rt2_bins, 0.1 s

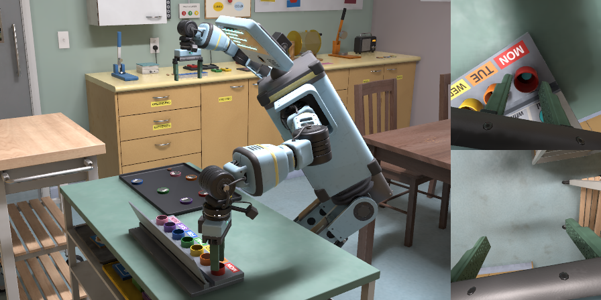R 524 -342 335, 1 0 -100, 76 65 1, 110. L 313 776 55, 0 0 -100, 18 98 0, 40. Base. Camera 223 1935 702, 6 -95 -29, -100 -6 0

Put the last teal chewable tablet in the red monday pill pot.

0 128 128 128 128 128 128 0 128 128 128 128 128 128 162 128 128 128
